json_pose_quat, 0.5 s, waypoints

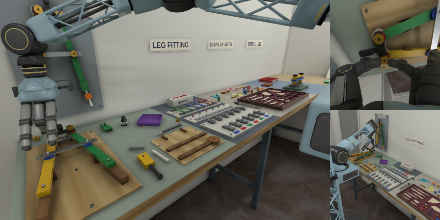R 785 474 63, -3 1 -100, -93 35 3, 15, tips 0 -22 157, 30 118 163, 0 17 160, -30 115 165. Camera 140 532 297, 71 -63 -33, -67 -74 -4
{"arm": {"position": [0.785, 0.474, 0.063], "rotation": [0.007, 0.568, -0.823, -0.014], "gripper": 0.015, "thumb": [0.000, -0.022, 0.157], "index": [0.030, 0.118, 0.163], "middle": [0.000, 0.017, 0.160], "ring": [-0.030, 0.115, 0.165]}}

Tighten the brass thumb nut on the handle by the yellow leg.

{"arm": {"position": [0.786, 0.474, 0.062], "rotation": [0.004, 0.155, -0.988, -0.016], "gripper": 0.000, "thumb": [0.000, -0.016, 0.155], "index": [0.030, 0.108, 0.169], "middle": [0.000, 0.006, 0.155], "ring": [-0.030, 0.109, 0.169]}}
